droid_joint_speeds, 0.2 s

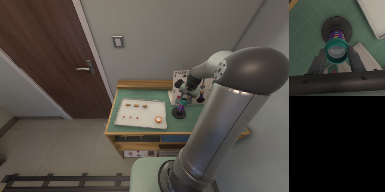R joints 23 17 5 111 -2 53 19, 468 -147 169, 0 0 -100, 59 80 0, 42. Torso joints 497. Camera 13 149 689, 69 -1 -72, -1 -100 0

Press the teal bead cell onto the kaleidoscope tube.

[0.00, 0.06, -0.01, 0.03, -0.01, -0.08, 0.00, 0.71, -0.001]
